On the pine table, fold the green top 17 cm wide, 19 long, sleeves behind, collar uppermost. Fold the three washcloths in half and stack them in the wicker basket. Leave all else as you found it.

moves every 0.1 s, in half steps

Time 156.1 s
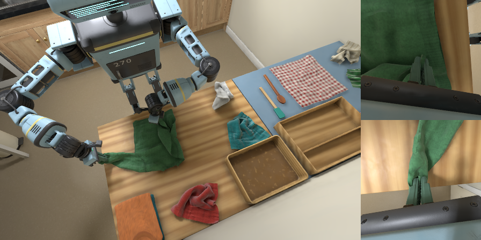C562 R392710306527596501550487414004e315642349 L452718363488599505518497598004e526653397

L492510514498510499513
L496506511500506500500
hold
L500500500
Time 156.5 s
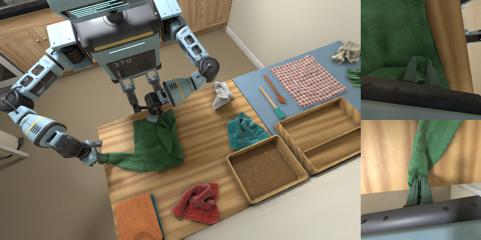C562 R392710306527596501550487414004e315642349 L451720366488599505524497597017e526654397

L501500498500500500517
hold
L500500500
hold
L497498501
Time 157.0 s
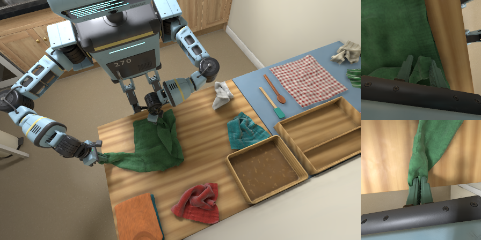C562 R392710306527596501550487414004e315642349 L451720365488599505524497597034e526654397

L495480502
L490458503
L488446504
L490450504500498500503e501470492
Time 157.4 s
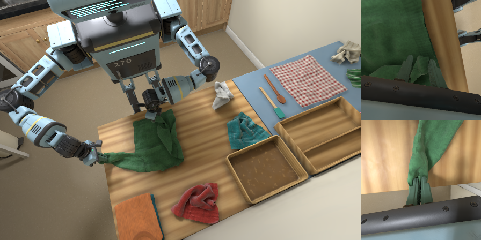C562 R392710306527596501550487414004e315642349 L449712366488599505524498597034e525651396

L509464506500486500500
L527480507500472500503
L536486508500466500500
L538488508500464500500
